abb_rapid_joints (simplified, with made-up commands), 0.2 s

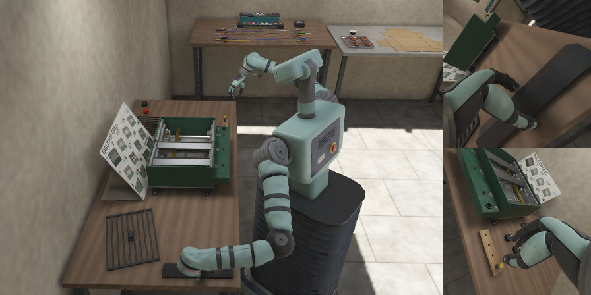R joints 71 60 -42 71 132 -93 -21, 596 -262 212, 0 0 -100, 34 94 0, 27, tips 12 20 104, 17 59 105, 3 59 105. L joints -42 41 50 92 136 -108 -61, 94 573 18, 0 -1 -100, -66 75 0, 67, tips 13 1 105, 18 -79 106, 3 -79 105. Torso joints 221. Base. Camera -500 1150 1176, 52 -61 -59, -76 -65 1
T_ROB_R: MoveAbsJ [70.9,59.8,-41.7,70.6,132.1,-92.9,-20.5], v10, fine, tool0;
T_ROB_R: g_MoveTo 26.6;
T_ROB_R: Set_thumb [12.4,19.7,104.5];
T_ROB_R: Set_index [17.2,59.0,105.1];
T_ROB_R: Set_middle [3.1,58.8,105.1];
T_ROB_L: MoveAbsJ [-42.3,41.2,49.6,92.5,136.1,-107.9,-60.9], v10, fine, tool0;
T_ROB_L: g_MoveTo 66.9;
T_ROB_L: Set_thumb [12.6,0.6,104.7];
T_ROB_L: Set_index [17.9,-78.7,105.6];
T_ROB_L: Set_middle [3.4,-79.0,105.2];
Set_torso [221.0];
Set_base [0.0,0.0,0.0];

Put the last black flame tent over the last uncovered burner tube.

T_ROB_R: g_MoveTo 26.9;
T_ROB_R: Set_thumb [12.5,19.4,104.5];
T_ROB_R: Set_index [17.2,59.1,105.1];
T_ROB_R: Set_middle [3.2,58.1,105.1];
T_ROB_L: MoveAbsJ [-41.5,40.8,49.0,91.7,135.1,-107.7,-61.5], v40, fine, tool0;
T_ROB_L: g_MoveTo 66.7;
T_ROB_L: Set_thumb [12.6,1.0,104.7];
T_ROB_L: Set_index [17.8,-78.9,105.5];
T_ROB_L: Set_middle [3.4,-78.6,105.2];
